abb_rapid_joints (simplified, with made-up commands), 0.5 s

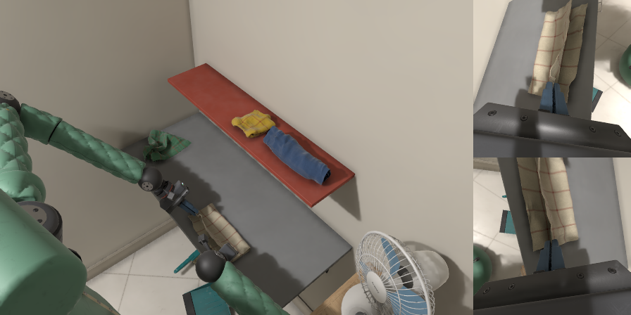R joints 57 19 -95 122 -160 80 6, 528 182 44, 49 34 -80, 84 6 54, 2. L joints 72 89 -112 126 76 -13 114, 531 411 43, 48 -53 -70, -83 -2 -55, 2. Torso joints 747. Base. Camera 208 -330 1164, 39 57 -72, 82 -57 0
T_ROB_R: MoveAbsJ [56.5,19.4,-95.1,122.0,-159.8,79.6,6.0], v10, fine, tool0;
T_ROB_R: g_MoveTo 1.9;
T_ROB_L: MoveAbsJ [71.5,89.4,-112.1,125.6,76.2,-12.8,113.8], v10, fine, tool0;
T_ROB_L: g_MoveTo 2.3;
Set_torso [747.4];
Set_base [0.0,0.0,0.0];

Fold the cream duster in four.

T_ROB_R: MoveAbsJ [56.8,19.1,-98.5,121.9,-164.3,79.3,8.5], v40, fine, tool0;
T_ROB_R: g_MoveTo 0.0;
T_ROB_L: MoveAbsJ [69.3,89.0,-112.9,125.1,65.5,-8.3,121.3], v40, fine, tool0;
T_ROB_L: g_MoveTo 2.2;
